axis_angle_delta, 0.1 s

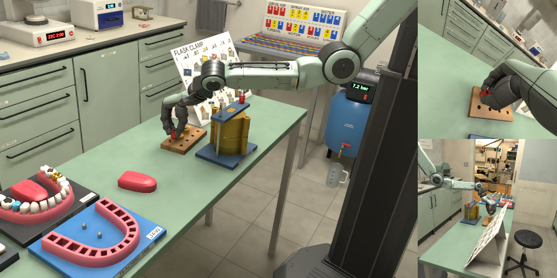R 457 -545 918, 0 -5 -100, -1 -100 5, 9, tips 20 42 148, 31 69 150, 8 70 150, -13 49 69. Base. Camera 1207 251 1489, -67 -57 -48, -68 73 6

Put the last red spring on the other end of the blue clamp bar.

position: -0.2 0.7 4.0; rotation: 0.98 0.22 -0.04 0.1; gripper: 0.0; thumb: 0.1 1.0 -0.3; index: -0.1 -0.5 -0.2; middle: -0.1 -0.5 -0.3; ring: 0.0 0.2 -0.2
base: 0.0 0.0 0.0
